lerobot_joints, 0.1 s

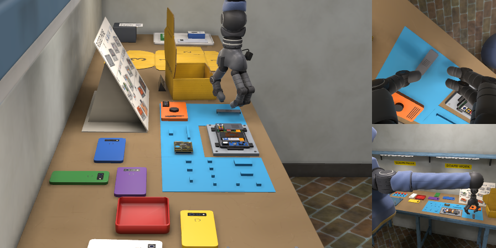R joints 93 60 -113 79 -70 5 -29, 782 -626 44, 0 1 -100, -75 66 1, 53, tips 0 -39 162, 15 37 163, -15 37 164. Torso joints 743. Base. Camera 514 1229 622, 20 -92 -33, -97 -22 3
{"j1.pos": 93.0, "j2.pos": 60.0, "j3.pos": -112.9, "j4.pos": 79.3, "j5.pos": -70.1, "j6.pos": 5.2, "j7.pos": -28.8, "grip.pos": 35, "thumb_x.pos": 0.0, "thumb_y.pos": -38.6, "thumb_z.pos": 161.8, "index_x.pos": 15.2, "index_y.pos": 37.0, "index_z.pos": 163.4, "middle_x.pos": -15.2, "middle_y.pos": 36.9, "middle_z.pos": 163.7, "t1.pos": 743.1, "forward.pos": 0.0, "left.pos": 0.0, "turn_left.pos": 0.0}

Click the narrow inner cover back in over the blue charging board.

{"j1.pos": 90.5, "j2.pos": 60.2, "j3.pos": -110.2, "j4.pos": 76.1, "j5.pos": -70.5, "j6.pos": 4.8, "j7.pos": -8.6, "grip.pos": 35, "thumb_x.pos": 0.0, "thumb_y.pos": -39.0, "thumb_z.pos": 162.0, "index_x.pos": 15.2, "index_y.pos": 37.1, "index_z.pos": 163.3, "middle_x.pos": -15.2, "middle_y.pos": 37.6, "middle_z.pos": 163.3, "t1.pos": 743.4, "forward.pos": 0.0, "left.pos": 0.0, "turn_left.pos": 0.0}
